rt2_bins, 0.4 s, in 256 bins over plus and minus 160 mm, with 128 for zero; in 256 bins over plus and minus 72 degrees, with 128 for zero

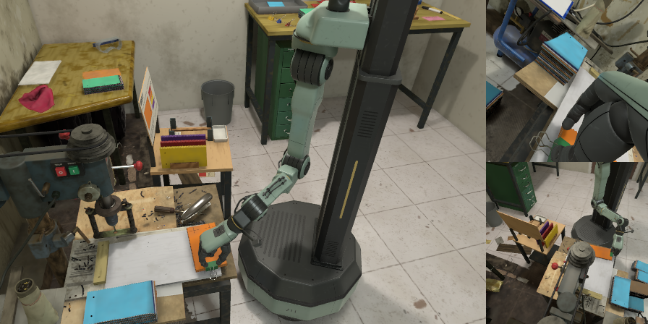R 306 414 514, 10 3 -99, 87 48 10, 14, tips 19 33 149, 21 80 150, 8 53 90, -13 49 80. Base. Camera 60 1142 1561, 16 -77 -62, -97 -23 3

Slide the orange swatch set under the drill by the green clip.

0 129 129 112 128 128 128 223 128 128 128 128 128 128 128 128 128 128 128 128 128 128 128
